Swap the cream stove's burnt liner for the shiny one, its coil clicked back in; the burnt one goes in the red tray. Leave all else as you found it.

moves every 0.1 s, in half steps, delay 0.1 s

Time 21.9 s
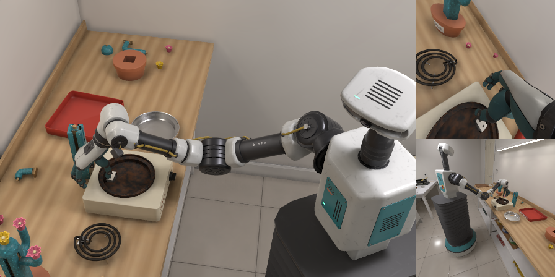C544 R424789505512599504406512468059t515510624i524584626m506584625r490540566l479540559e513770512

R505492514501494499500
hold
hold
R503496500
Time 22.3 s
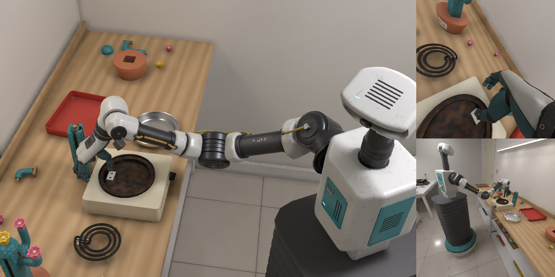C544 R425788509513599506408514463059t515510624i524584626m506584625r490540566l479540559e513768515

hold
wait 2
R503500500t500507500i500494500m500494500
R503506500t500513500i500488500m500488500
R503512500i499488500m500488500
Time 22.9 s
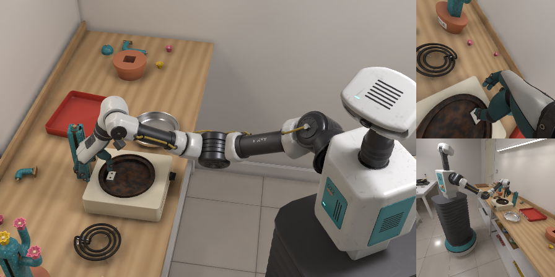C544 R425789510513599506408514464052t515514624i524580626m506580625r490540566l479540559e513768515

R503514500t500510500i499487500m500488500
R504518499t500509500i500488500m500488500
R504518499t500509501i500494500m500495500
R503518497t500502500i500495499m500495499
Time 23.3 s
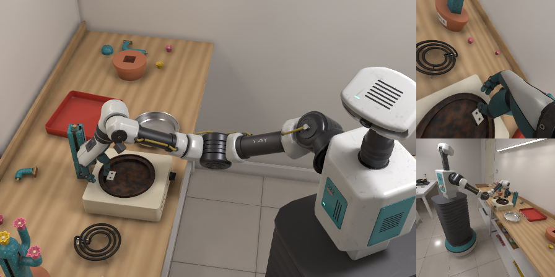C544 R425793510513599506408514464023t515527624i524564626m506564626r490540566l479540559e514769515

R501516499t500504500m500498500
R501514499t500503498i500496499m500497499
R503512500t501513496i499493498m500494498r500500498l500500499
R504506499t500504499i500499500m500498499r500499500l500499500
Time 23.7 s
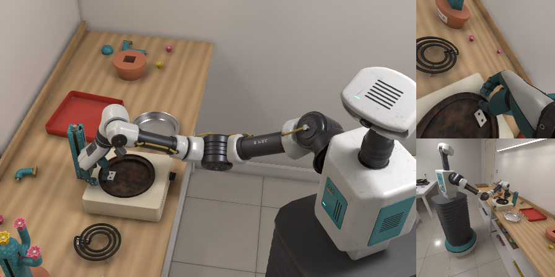C544 R424796510513599506408514463014t515532624i524560625m506561625r490540566l479540559e515771515

R504504499t501511497i499497499m499495498r500500498l500500499
Rt499494502i501504501m500503501r500500501l500500501
Rm500503502
Rt499492503
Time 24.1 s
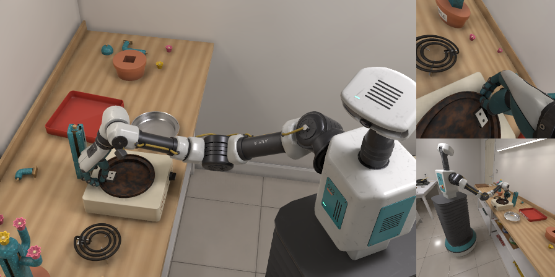C544 R425798510513599506408514464007t515537623i523559624m506559624r490540565l479539559e516771515

Ri500502501r500500501
hold
Rt500507500i500497501m500495500
Ri500496501
Rt500507500i500495500m500494500
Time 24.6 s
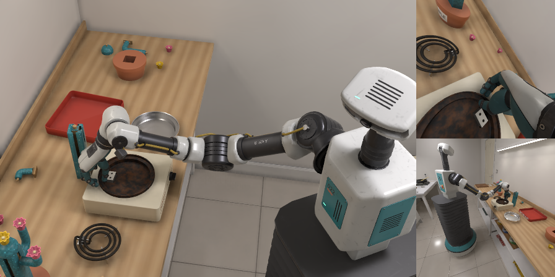C544 R424797510513599506408514464009t515535625i524559626m506559626r490540566l479539560e516771515

Rt500506500i500493500m500495500
Rt500505500i500494500m500495500
Rt501511496i499495498m500496498r500500499
Rt504531485i497487493m499488492r500500497l500500498
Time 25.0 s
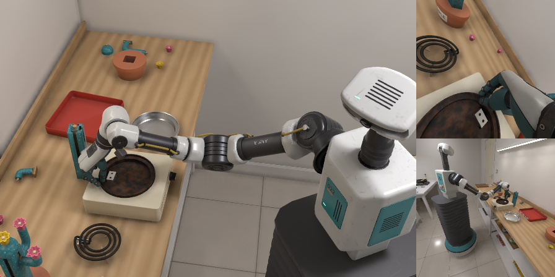C544 R424797510513599506408514464000t515539626i524554627m506553626r490540566l479539560e515771515

Rt507545470i495479487m498481486l501500497
Rt508547467i494476486m498478485r500500497
R504498499t508547467i493475486m497477485r500500497l501501497
Rr500500497
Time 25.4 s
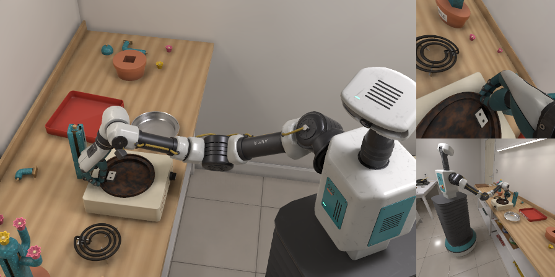C544 R425798510513599506408514464000t515542624i523554625m506553625r490540563l479539557e516771515

Rr500500497l500500498
R501498499r500500497l500500498
hold
Ri493476487r500501498l500501498
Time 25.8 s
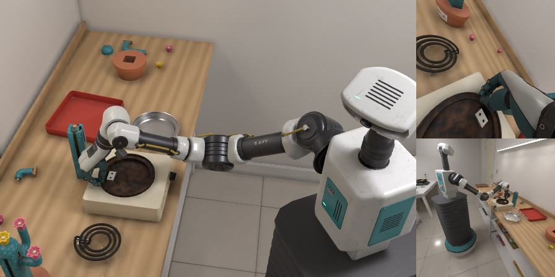C544 R425798510513599505408514464000t515542624i524553625m507553625r490540559l479540554e516771515

hold
R504490499
R504482499r499501499l500501499
R503466500
R501452499
